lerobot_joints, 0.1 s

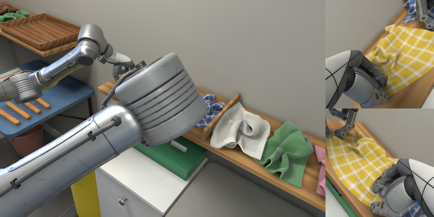R joints 118 53 -123 105 77 -28 63, 722 -115 1097, 2 1 -100, 91 41 2, 18, tips 15 31 135, 26 64 135, 7 65 136, -11 43 71. L joints 61 28 -29 100 41 -98 36, 727 99 1096, 2 -1 -100, -96 29 -2, 13, tips 16 -35 134, 25 -63 135, 7 -64 135, -11 -43 71. Torso joints 723. Base. Camera 162 -572 1637, 62 51 -60, 67 -74 7
{"right_j1.pos": 118.3, "right_j2.pos": 53.2, "right_j3.pos": -122.6, "right_j4.pos": 105.4, "right_j5.pos": 77.2, "right_j6.pos": -28.3, "right_j7.pos": 63.5, "right_grip.pos": 17, "right_thumb_x.pos": 15.2, "right_thumb_y.pos": 30.7, "right_thumb_z.pos": 134.9, "right_index_x.pos": 25.6, "right_index_y.pos": 64.1, "right_index_z.pos": 135.2, "right_middle_x.pos": 6.6, "right_middle_y.pos": 64.7, "right_middle_z.pos": 135.6, "right_ring_x.pos": -10.6, "right_ring_y.pos": 43.0, "right_ring_z.pos": 70.8, "left_j1.pos": 60.8, "left_j2.pos": 28.0, "left_j3.pos": -29.3, "left_j4.pos": 100.2, "left_j5.pos": 40.5, "left_j6.pos": -97.9, "left_j7.pos": 36.3, "left_grip.pos": 12, "left_thumb_x.pos": 15.9, "left_thumb_y.pos": -34.5, "left_thumb_z.pos": 134.2, "left_index_x.pos": 25.3, "left_index_y.pos": -63.2, "left_index_z.pos": 135.0, "left_middle_x.pos": 6.8, "left_middle_y.pos": -64.0, "left_middle_z.pos": 134.7, "left_ring_x.pos": -10.7, "left_ring_y.pos": -43.4, "left_ring_z.pos": 70.9, "t1.pos": 722.8, "forward.pos": 0.0, "left.pos": 0.0, "turn_left.pos": 0.0}

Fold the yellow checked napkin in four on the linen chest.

{"right_j1.pos": 117.8, "right_j2.pos": 53.2, "right_j3.pos": -122.6, "right_j4.pos": 105.5, "right_j5.pos": 75.7, "right_j6.pos": -28.1, "right_j7.pos": 64.6, "right_grip.pos": 0, "right_thumb_x.pos": 17.3, "right_thumb_y.pos": 49.3, "right_thumb_z.pos": 129.8, "right_index_x.pos": 24.5, "right_index_y.pos": 55.9, "right_index_z.pos": 133.2, "right_middle_x.pos": 6.6, "right_middle_y.pos": 55.8, "right_middle_z.pos": 132.4, "right_ring_x.pos": -10.6, "right_ring_y.pos": 43.1, "right_ring_z.pos": 67.7, "left_j1.pos": 60.7, "left_j2.pos": 28.0, "left_j3.pos": -29.4, "left_j4.pos": 100.2, "left_j5.pos": 40.3, "left_j6.pos": -97.6, "left_j7.pos": 36.3, "left_grip.pos": 0, "left_thumb_x.pos": 17.6, "left_thumb_y.pos": -52.7, "left_thumb_z.pos": 128.0, "left_index_x.pos": 24.2, "left_index_y.pos": -54.5, "left_index_z.pos": 131.9, "left_middle_x.pos": 5.8, "left_middle_y.pos": -55.8, "left_middle_z.pos": 131.2, "left_ring_x.pos": -10.7, "left_ring_y.pos": -43.4, "left_ring_z.pos": 68.5, "t1.pos": 722.3, "forward.pos": 0.1, "left.pos": 0.0, "turn_left.pos": 0.0}
